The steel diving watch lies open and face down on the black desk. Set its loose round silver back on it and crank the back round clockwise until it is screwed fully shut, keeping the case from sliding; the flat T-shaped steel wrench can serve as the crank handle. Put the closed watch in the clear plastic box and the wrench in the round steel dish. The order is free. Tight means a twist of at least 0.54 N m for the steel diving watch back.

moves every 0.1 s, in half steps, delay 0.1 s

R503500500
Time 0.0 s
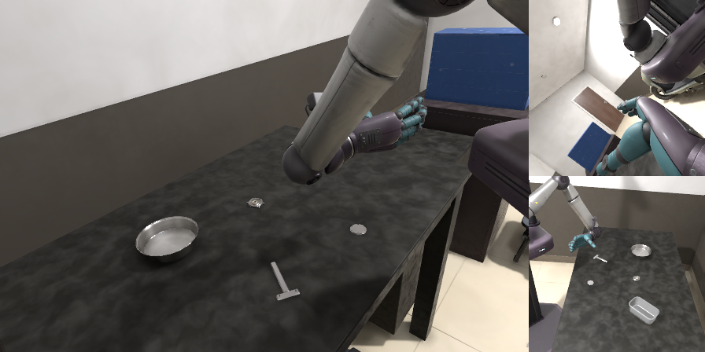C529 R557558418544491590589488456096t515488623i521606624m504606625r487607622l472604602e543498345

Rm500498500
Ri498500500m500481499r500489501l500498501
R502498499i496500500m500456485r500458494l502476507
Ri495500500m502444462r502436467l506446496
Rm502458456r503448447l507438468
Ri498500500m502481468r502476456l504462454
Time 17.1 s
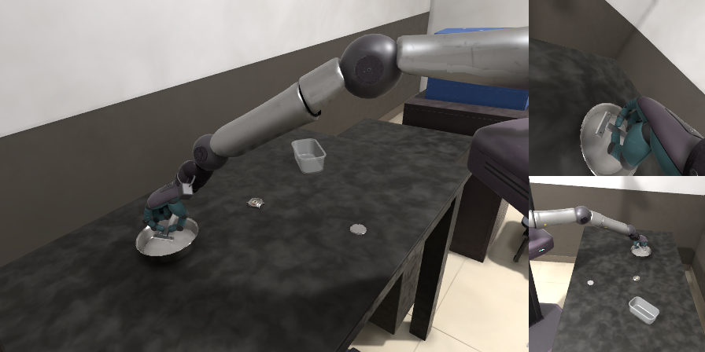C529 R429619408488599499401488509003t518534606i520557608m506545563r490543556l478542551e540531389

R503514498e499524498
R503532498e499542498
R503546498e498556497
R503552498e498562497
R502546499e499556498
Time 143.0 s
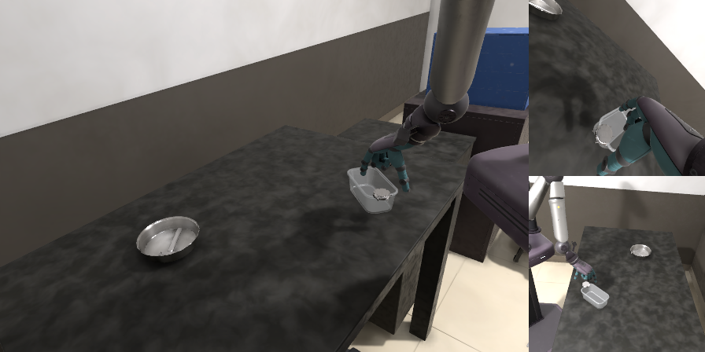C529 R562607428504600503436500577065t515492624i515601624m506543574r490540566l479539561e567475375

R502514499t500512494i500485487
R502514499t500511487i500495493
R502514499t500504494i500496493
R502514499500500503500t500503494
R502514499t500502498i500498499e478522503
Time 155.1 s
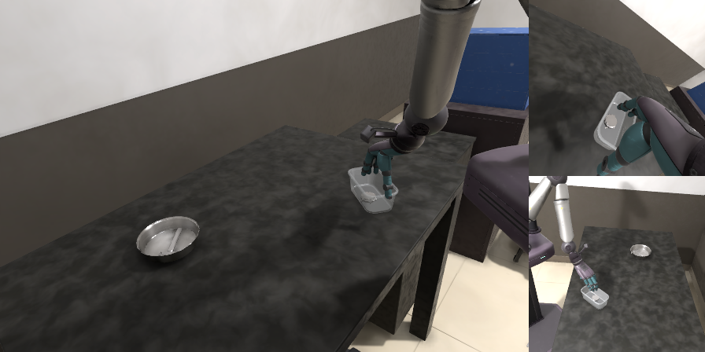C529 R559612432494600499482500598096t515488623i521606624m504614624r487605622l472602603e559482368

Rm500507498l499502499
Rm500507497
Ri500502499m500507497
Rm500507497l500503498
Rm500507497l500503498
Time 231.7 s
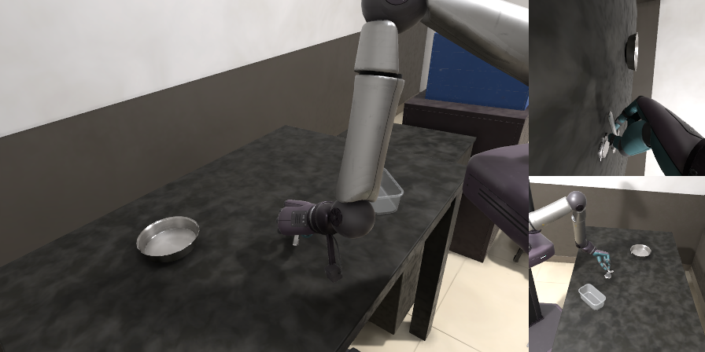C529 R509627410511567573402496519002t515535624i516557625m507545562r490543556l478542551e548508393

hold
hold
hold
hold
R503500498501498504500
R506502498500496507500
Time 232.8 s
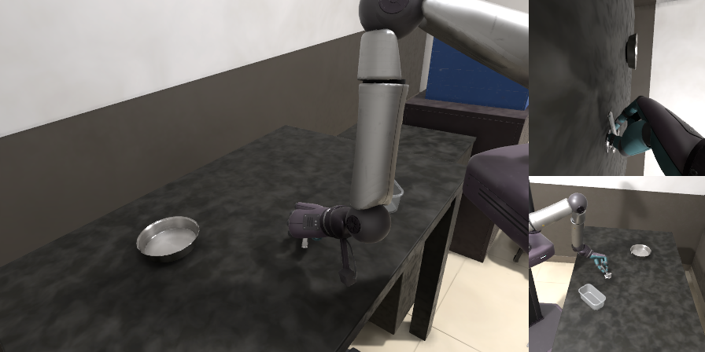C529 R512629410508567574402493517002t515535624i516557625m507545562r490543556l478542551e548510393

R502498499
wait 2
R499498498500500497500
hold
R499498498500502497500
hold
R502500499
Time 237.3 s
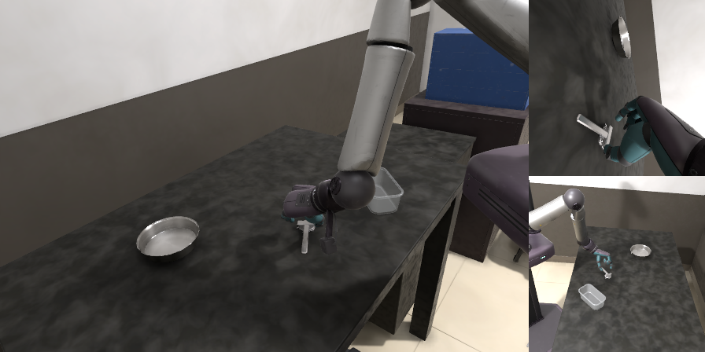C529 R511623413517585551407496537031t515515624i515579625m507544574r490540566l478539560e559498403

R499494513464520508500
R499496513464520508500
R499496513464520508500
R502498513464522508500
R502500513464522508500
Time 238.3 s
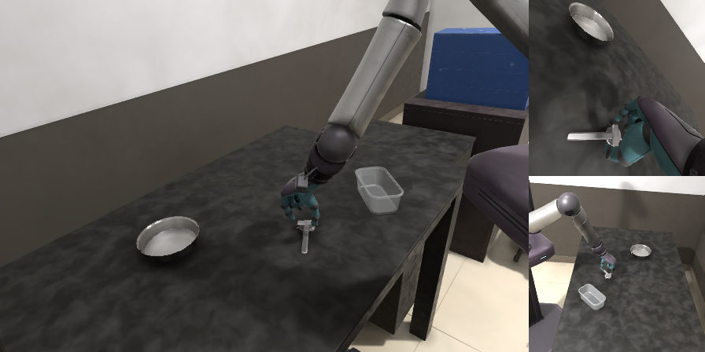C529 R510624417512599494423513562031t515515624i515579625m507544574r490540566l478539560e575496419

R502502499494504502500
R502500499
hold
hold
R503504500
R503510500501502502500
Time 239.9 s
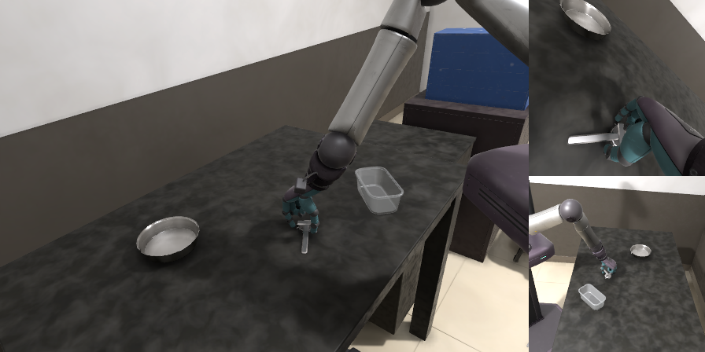C529 R510630417510599491424513564031t515515624i515578625m507544574r490540566l478539560e574501421

R505504497505500504500
R505504497503500505500
hold
R503502498
Ri500501500
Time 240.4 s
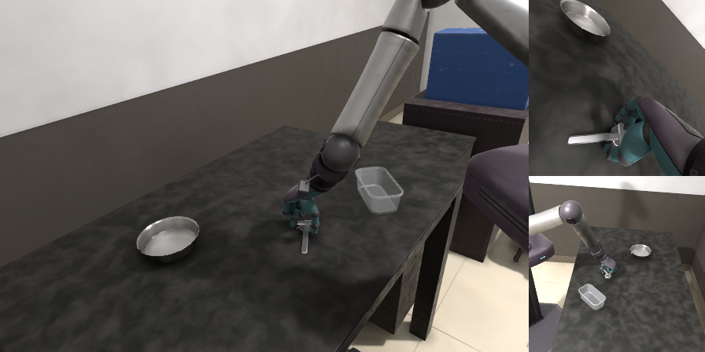C529 R510630417507600494424510564031t515515624i515578625m507544574r490540566l478539560e575502423

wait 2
Rt500505500i500495500
hold
Rt500505500
Rt500504500i500495500
Rt500504500i500495500
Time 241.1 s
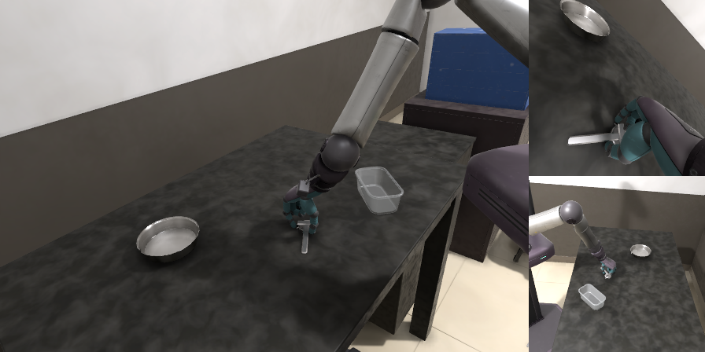C529 R510630417507600494424510564024t515520624i515574625m507544574r490540566l478539560e575502423

Ri500495500
Rt500504500i500495500
Rt500504500i500495500
Rt500499500i500499500
Rt500505499i501494499m500500499r500500499
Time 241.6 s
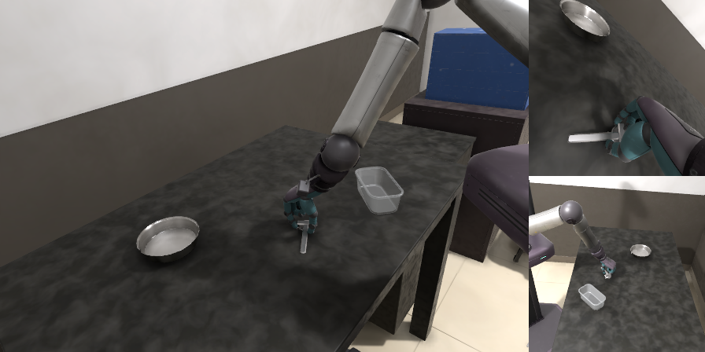C529 R510630417507600493424510564020t515523625i515571626m507544574r490540566l478539560e575502423

Rt501510497i502489497m500500497r500500497l501500498
Rt501514496i502485496
Rt501513497m500500497r500500497l501501497
Rt500510498i501489498m500500497r500500497
Rt500505499i500494499m500500497r500500497l501500497
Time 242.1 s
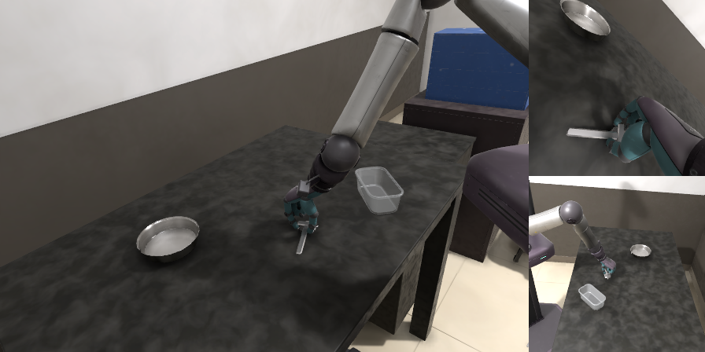C529 R510630417508599493424510564015t515525624i515568625m507544570r490540562l479540556e575502423

Rt500504500i500496500m500500497r500500497l500500498
Rm500500497r500500497l500500498
Rm500500497r500501498l500501498
Rt501507499i501494499m500500497
Rt501513497i502489497
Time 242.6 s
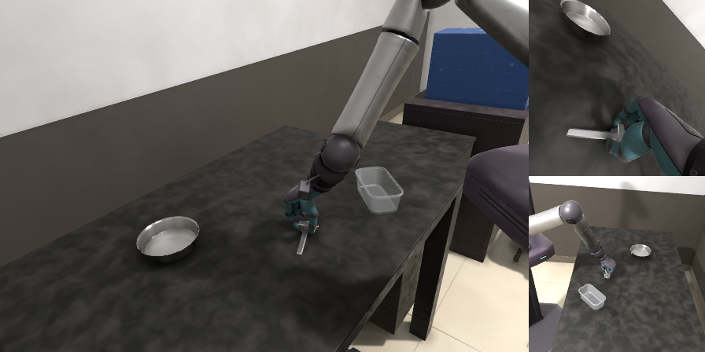C529 R510630417508599493424510564016t515525624i515568625m507544565r491541559l479540553e575502423

R502502499t502519495i503483495m500501499r499501499l500501499
R502504499t502522493i503480493m500501499
Rt502523493i503479493m500501499r499501498l500501498
R502504499t502524492i503479493m500500499
Rr500501499
Ri503484494r500502499
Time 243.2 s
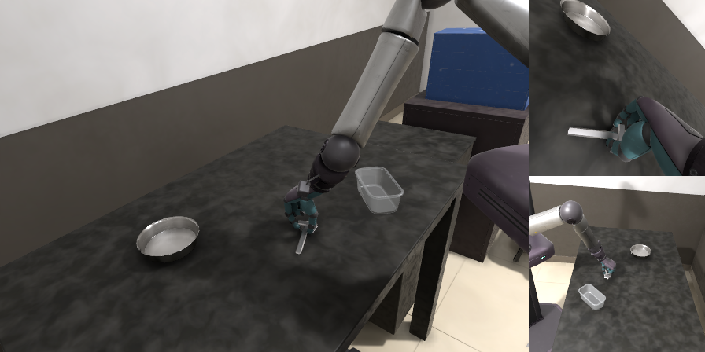C529 R510631417508599493424510564001t516535622i516558622m507545563r490542556l478542551e575503423

Rt501516495i503484494
hold
Rt501518494i502483494m500500499
Rt502519493
hold
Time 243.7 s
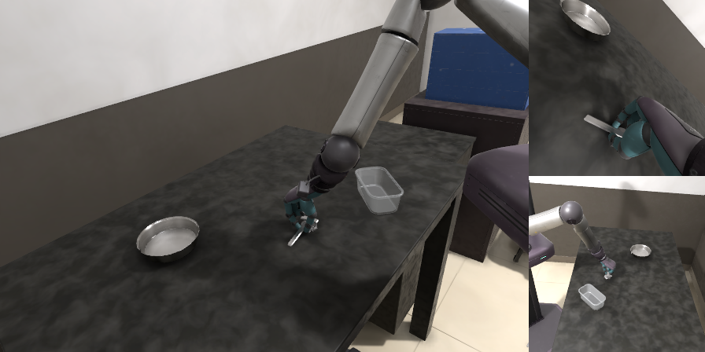C529 R510631417508599493424510564001t516535622i517557623m507545563r490543556l478542551e574503423

hold
Ri503482493
R503500498
R503496500
R503492500
R503488500
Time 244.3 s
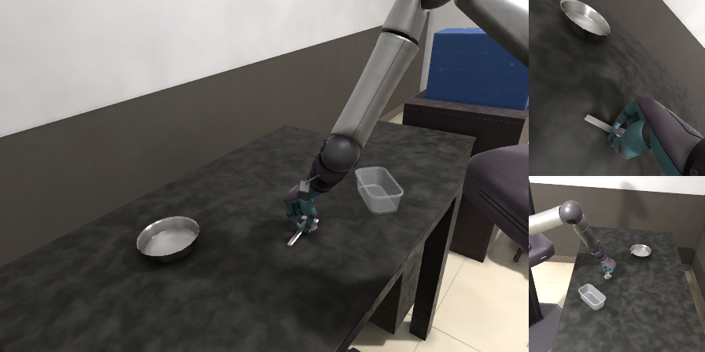C529 R510630417508599493424510564001t515535623i516557624m507545562r490543556l478542551e575502423

R502484499t503521492i504480491
R502482499
R503484498
R503486498
R502490499
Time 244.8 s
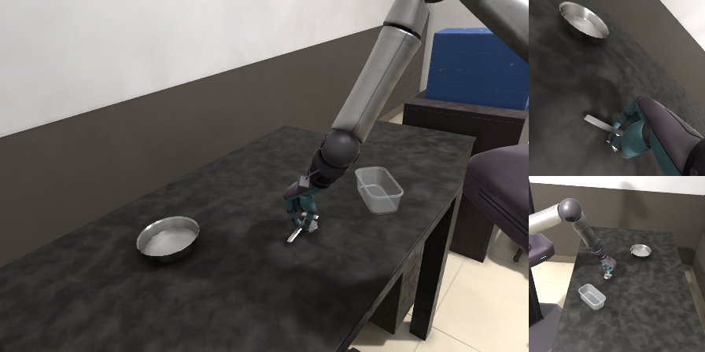C529 R511627417508599493424510564000t516536623i516558624m507545562r490543556l478542551e576499421

hold
hold
hold
R504498495501490502500
R506498491502480503500
R507498490502470506500e525508524
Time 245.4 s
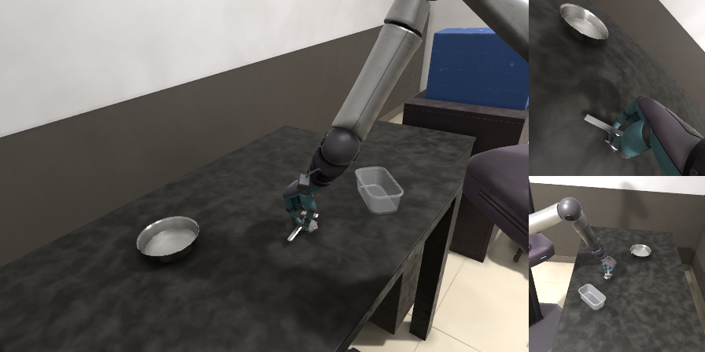C529 R511627417508600494422510562000t516536623i516558624m507545562r490543556l478542551e576499422

R510498490502466506500e532512531
R512500489500460507500e538516537
R512500489501456509500e541518537
R514500488500452510500e545520539
R515500490500452510500e549524541
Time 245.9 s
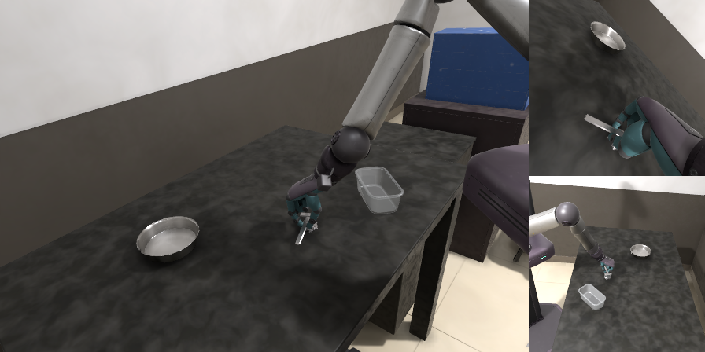C529 R512627415504600497407505537000t516536623i516558624m507545562r490543556l478542551e585502429

R516500491499452508500e551526540
R514500492499454508500e551528537
R513500494499456508500e548526532
R513498494497458510500
R511498495497464507500
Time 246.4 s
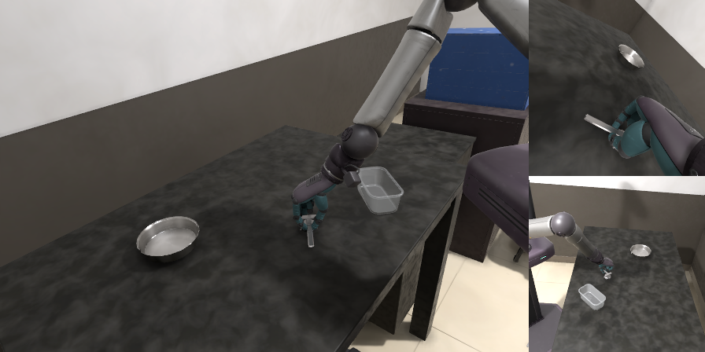C529 R515627413498600496400498499000t516536623i516558624m507545562r490543556l478542551e596507437

R510500497496470505500
R506504498
R504506499498492501500
R502506499
R502506499
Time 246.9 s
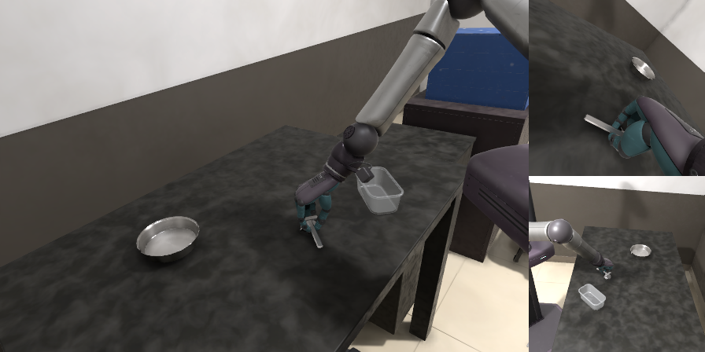C529 R516628413497600494401496485000t516536623i516558624m507545562r490543556l478542551e599510439

hold
hold
hold
R503500498
hold
R503502498
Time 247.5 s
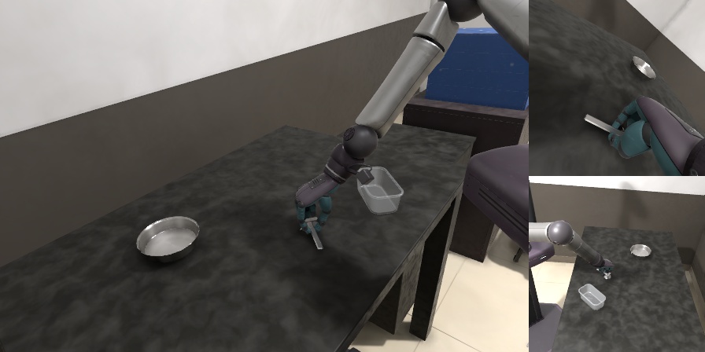C529 R516629413497600494401496485000t516536623i516558624m507545562r490543556l478542551e599511440

R502502499
R502504499
hold
hold
hold
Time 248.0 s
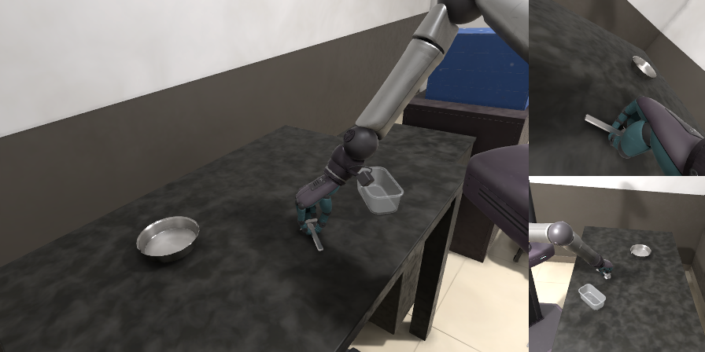C529 R516630413497600494401496485000t516536623i516558624m507545562r490543556l478542551e599512440

R502500496
hold
hold
R502500499
R502502499503498500500
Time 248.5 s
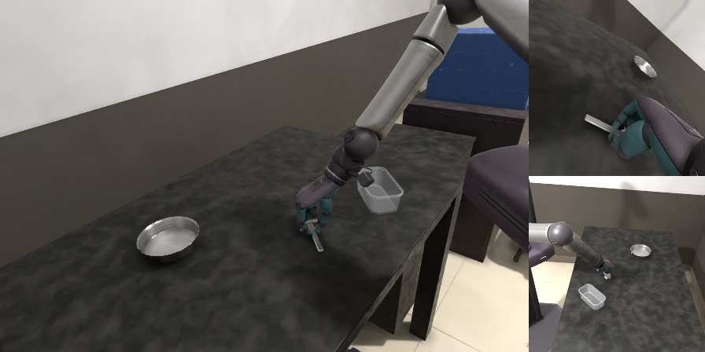C529 R516630413497600494401496485000t516536623i516558624m507545562r490543556l478542551e599513440

R502502499506498501500
hold
hold
hold
Rt503515495i503484494
Rt501505498i501494498
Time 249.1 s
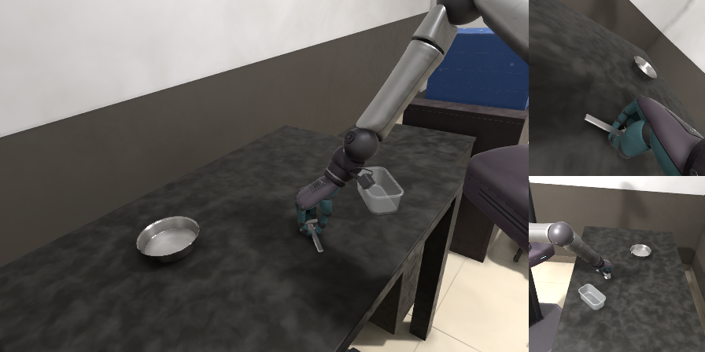C529 R516631413496600497401496484001t516536623i517558624m507545562r490543556l478542551e598513440

Rt500499500i500501500
Rt500497500i499503500
Rt499495500i499505500
Rt499486501i499514501m500499505r500498503l500498504
Ri499512501m499500507r500499503l500499503
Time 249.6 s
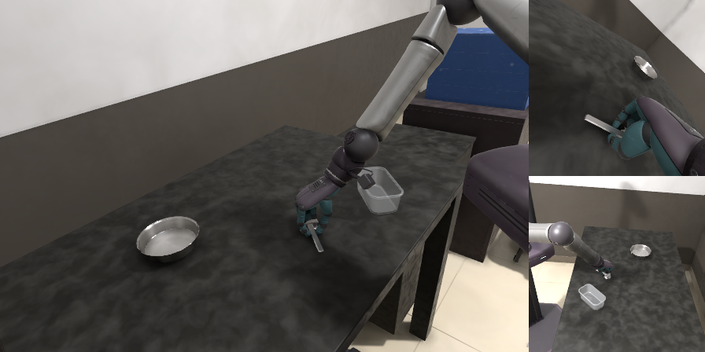C529 R516631413496600497401496484007t516531623i516562624m507545562r490543556l478542551e598513440

Rm499501507r500498506l501498506
Rt500494501m500500506r500499504l501499504
Rt500495501m500499505l500500503
Rm500499504r500500502l500500502
R503500498t500496501r500500502l500500502
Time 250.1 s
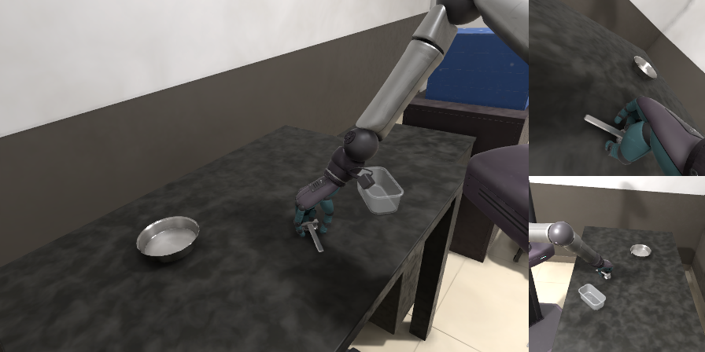C529 R516631413496600497401496484023t515520624i515573625m506543573r490541563l478540558e598512440

Rr500500502
Rr500500502
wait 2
R502496499r500499501
R502490499
R502484499t500498500
R502482499t500502499
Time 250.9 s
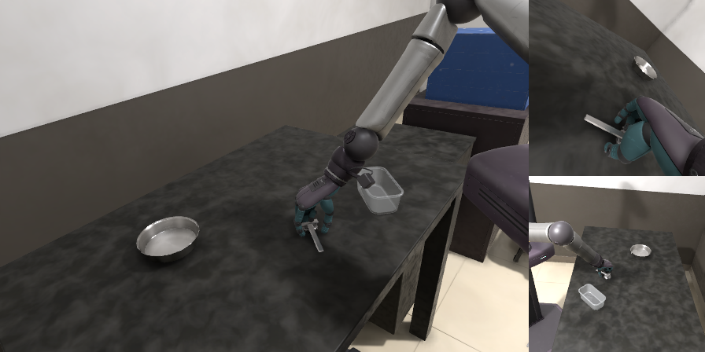C529 R516630413497600497401496484026t515517625i515573625m506544574r490540566l478539559e598511439

R503486498
hold
Rt500501500
hold
hold
R498496501499514496500
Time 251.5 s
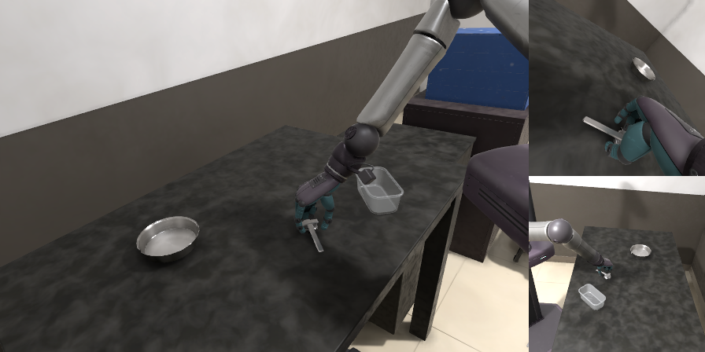C529 R516628413496600497401496485024t515520624i515573625m506544574r490540566l478539559e599510439

R494494502497528490500
R492494503497538485500
R491496501497540482500
R492498503500542483500
R491498504500542483500
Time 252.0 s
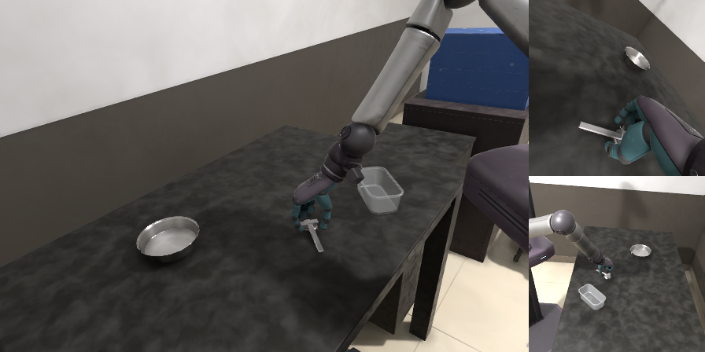C529 R515628413505600494400505507024t515520624i515573625m506544574r490540566l478539559e587501429

R492498506502540482500
R492498506502540482500
R489498505503536483500
R487498506504532485500
R490500507503522490500
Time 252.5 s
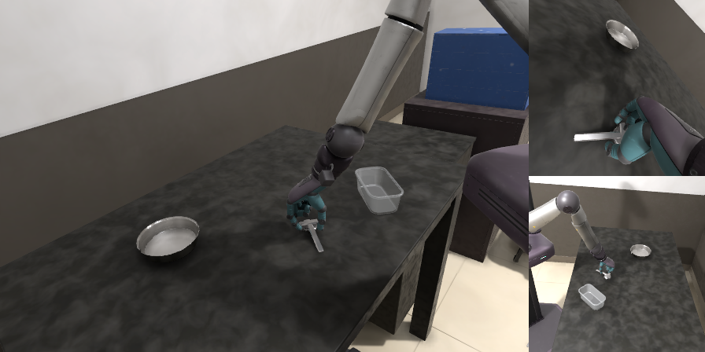C529 R513628415516598491409518536024t515520624i515573625m506544574r490540566l478539559e568492407

R493500505
R501506502
R504506499
R504504499
hold
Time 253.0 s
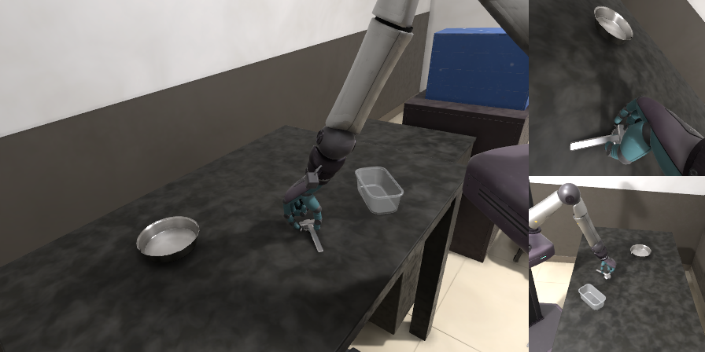C529 R512629416518598491412521543024t515520624i515573625m506544574r490540566l478539559e564492402

hold
hold
R503502500
hold
R504504502
R503504500
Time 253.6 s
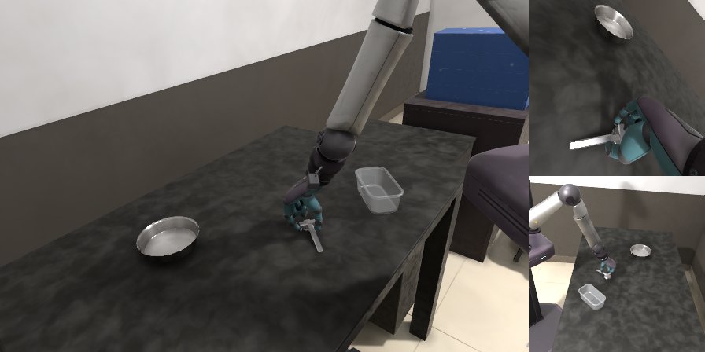C529 R513629416518598491412521543024t515520624i515573625m506544574r490540566l478539559e564492403

R503504500
R503506500i500501500
R504508499
R503508498
R505508497i499503501
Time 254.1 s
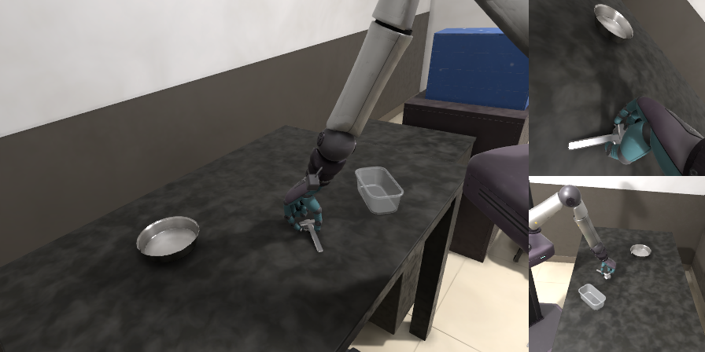C529 R512630416518598491412520543023t515519624i516572625m506544574r490540566l478539559e564493405

hold
Rt500501500i499504501
R506508498
Ri499505501
hold
R508510497500500500500t500502500i499506501
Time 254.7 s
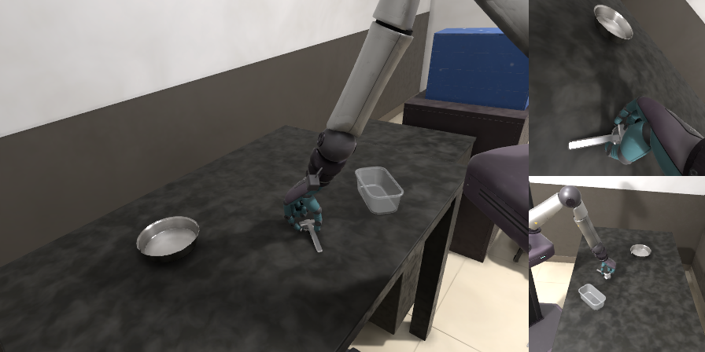C529 R512630416518598492412519543023t515519624i515571625m506544574r490540566l478539559e565493405

R508512497502500503500e518520543
R509512496503500505500i499507501
R508512497502500506500
R508512497i499508501
hold
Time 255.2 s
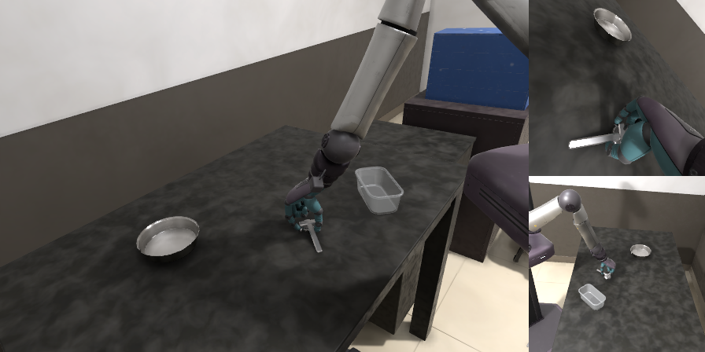C529 R512630416513599494411515543022t515520624i515571625m506544574r490540566l478539559e570496414

hold
Ri499509502
hold
Rt500505500i499504501
Ri500502500
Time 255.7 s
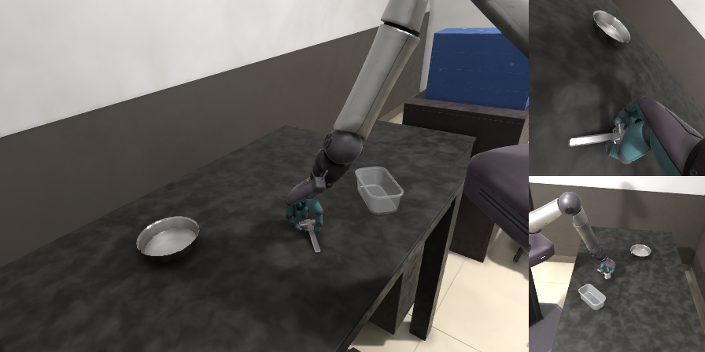C529 R512630416512599494411514543021t515521624i515571626m506544574r490540566l478539559e571496415

Rt500502500i500497500
Rt501506499i501491499m500500499r500500499l501500499
Rt501512497i501487497m500500497r500500497l501500497
Rt502514497i502485497
Rt502514497m500500497r500500497
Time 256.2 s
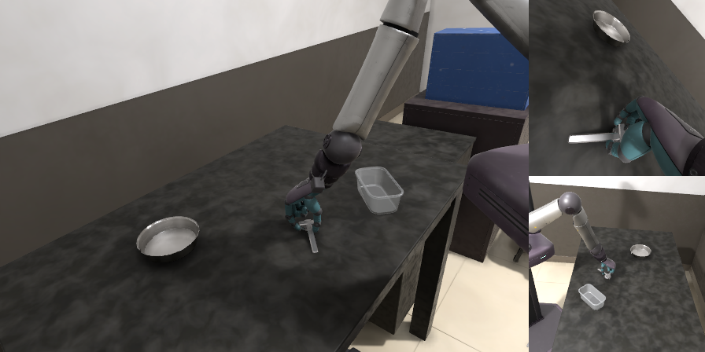C529 R512630416512599494411514543018t515523624i515568625m506544571r490540564l479539557e571496415

Rt501513497i502486497m500500497r500500497l501500498
Rm500500497l501500498
Rm500500497r500500497l500500498
Rm500500497r500500497l500500498
hold
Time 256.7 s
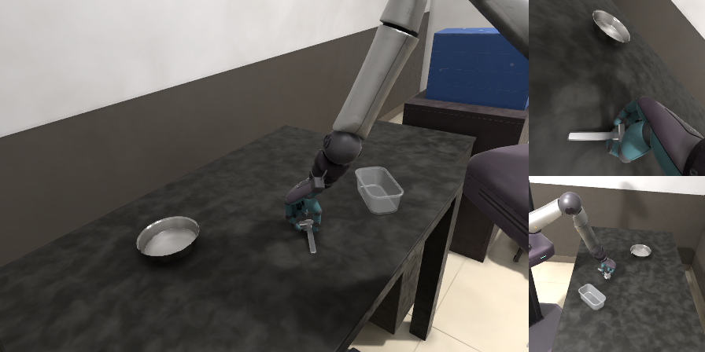C529 R512630417512599494411514543017t515524624i515568625m506544567r490540560l479539554e571496415

R509510496500500497500m500500497r500501498l500501498
R511512495500500500500
R511512495502500503500
R513514494503500505500m500501498r500501499l500501499
R511514495502500506500
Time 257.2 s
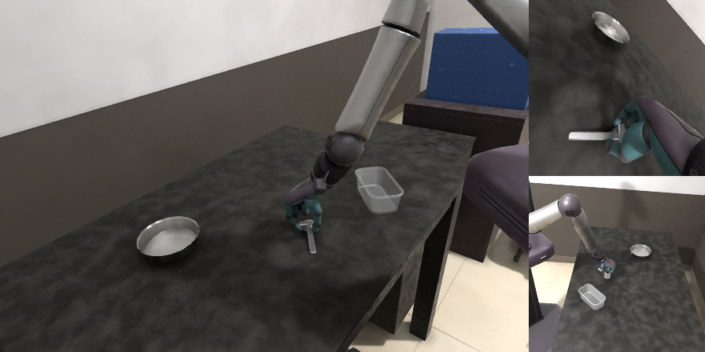C529 R512630416509600496410510543017t515525624i516568625m506544563r490541557l478541552e573498419

hold
Rr499501499l500501499
hold
hold
R511508495t501506499i501493499
R511504495499502496500t501500500i500500501r501500501l500499500
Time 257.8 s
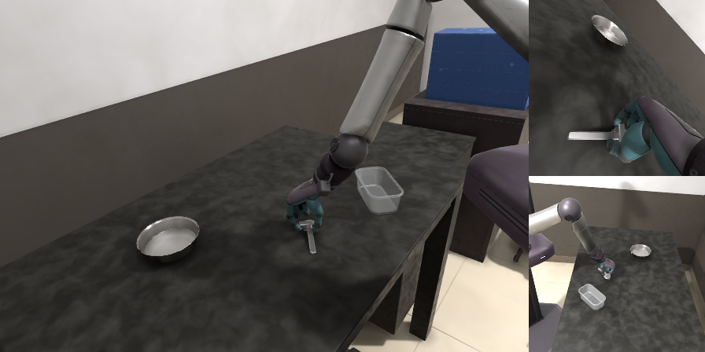C529 R512631417507600497410508543017t514525624i516568625m506545563r490542556l478542551e575499421

R509502496495504489500t500498500i500502500
R505500497492508481500t500497500i500502500
R500502497489514478500
R498500497492520481500t500499500
R499500496495516489500
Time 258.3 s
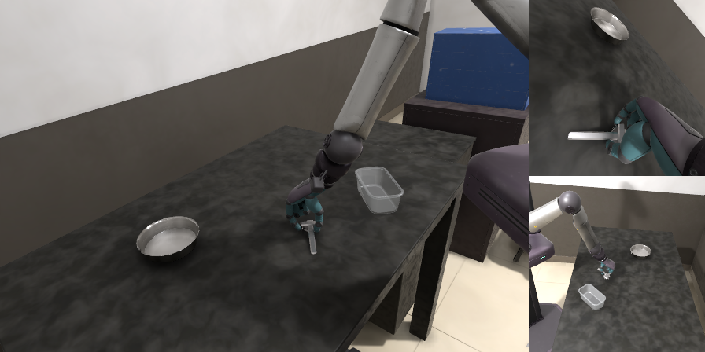C529 R513630416517598490415519549021t515522624i516571625m506545563r491542557l478541551e565493405

R502502496
hold
hold
hold
R505506497
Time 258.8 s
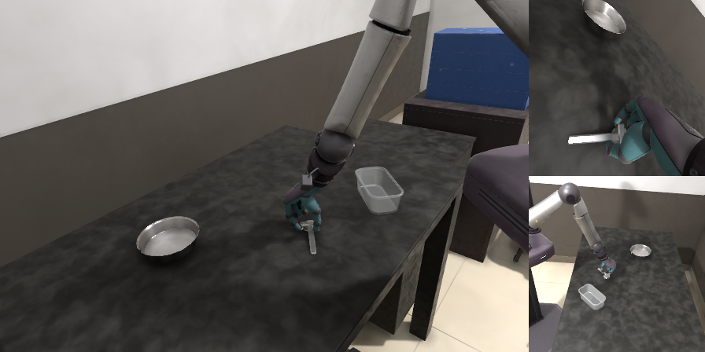C529 R512630416518598489417521552021t515522624i516570625m506545563r491542557l478541551e561492399

R507508495500500500500
R508510494501500502500
R508512494i500501500
Rt500501500
R508510494500500500500
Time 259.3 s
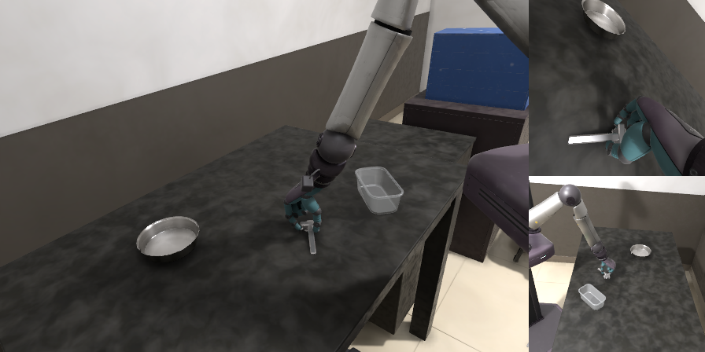C529 R512630416517598490417519552021t514521624i516570625m506545563r491542557l478541551e564493404

R508510494
hold
hold
Rt501502500m500499512r499498509l501498509
Rt501507499i500496500m500499510r499499507l501498508
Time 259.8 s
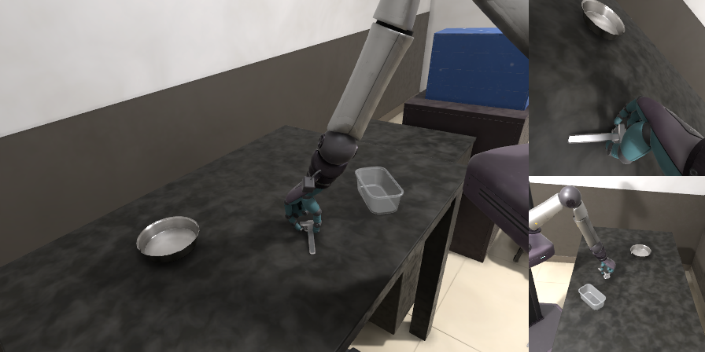C529 R512630416516598491417518552021t514522624i516570625m506545563r491542557l478541551e565493406

Rt501512498i501490498m500500505r499500503l501500503
Rt501514498i501488498m500500497r500500497
Rm500500497r500500497
Ri501488498m500500497r500500497l500501498
Rt501512497m500500497r500500497l500501498
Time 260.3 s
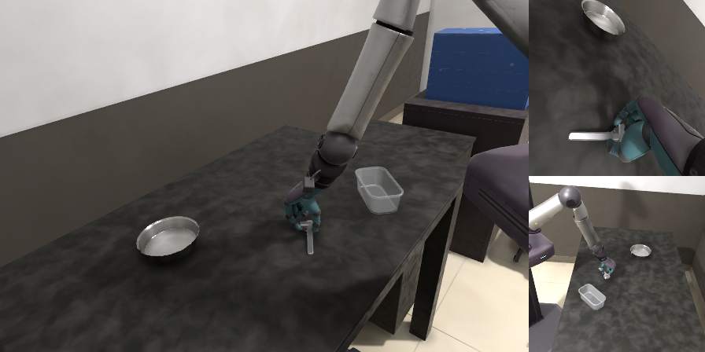C529 R512630416516598490417519552016t515525624i515569625m506544568r490540561l479540555e565493406

Rm500500497r500501497l500501498
hold
Rm500500497r500501498l500501498
hold
R509512496
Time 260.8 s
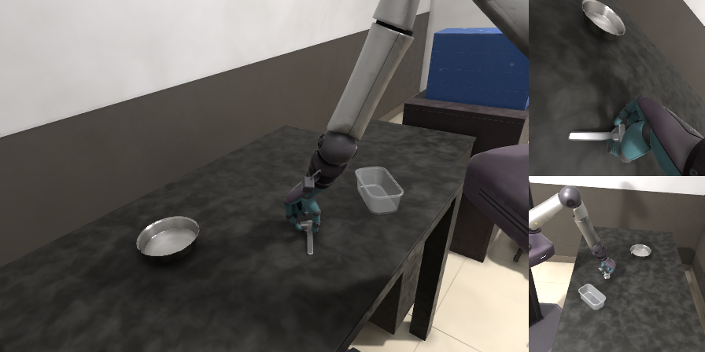C529 R512630416516598490417519552016t514525624i515569625m506544564r490541558l478542552e565493406

R511514495501500502500m500501499r500501499l500500499
R513516494502500503500
R511518492502500503500
hold
hold
